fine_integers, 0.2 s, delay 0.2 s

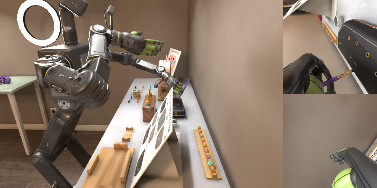R 411 -19 509, 45 89 -2, 82 -43 -38, 96, tips 15 -12 123, 21 106 124, 4 106 125, -13 107 122, -28 104 102. L 556 358 119, 82 3 -58, -6 100 -2, 0, tips 18 -35 107, 19 -54 108, 7 -45 63, -10 -43 56, -22 -42 51. Base. Camera 557 -863 577, -21 91 -35, 98 21 -5
41146,-1927,50858,-16342,-6041,-12606,9600,1494,-1203,12306,2112,10563,12425,394,10632,12533,-1255,10667,12163,-2815,10435,10223,55604,35832,11851,-791,21845,68,0,1761,-3544,10671,1881,-5411,10840,658,-4516,6257,-1022,-4288,5634,-2205,-4221,5103,0,0,0

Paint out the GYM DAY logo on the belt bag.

41146,-1903,50859,-16329,-6036,-12610,9600,1492,-1200,12307,2112,10562,12425,393,10631,12533,-1256,10666,12164,-2816,10434,10224,55852,34722,11869,-793,21838,71,0,1868,-4380,10333,2102,-4396,10174,656,-4521,6254,-1072,-4239,5678,-2171,-4221,5096,3,1,0
